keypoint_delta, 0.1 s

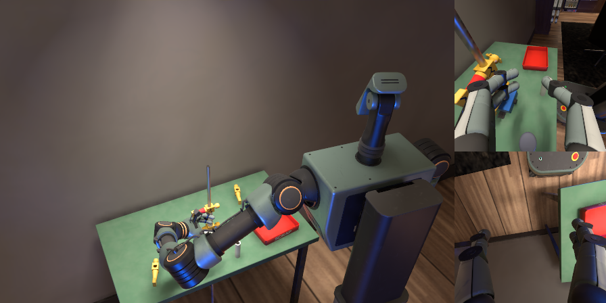R 466 1269 1297, 0 100 0, -95 0 -32, 126, tips 0 -75 146, 12 74 147, -12 74 147. L -47 1222 1095, 70 44 57, 60 6 -79, 36, tips 0 27 146, 12 -26 147, -12 -25 147. Base. Camera 1422, 0 62 78, 100 0 0

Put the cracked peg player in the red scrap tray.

R500500500 L467462542495527473503527479t500500500i500500500m500500500 B500500500
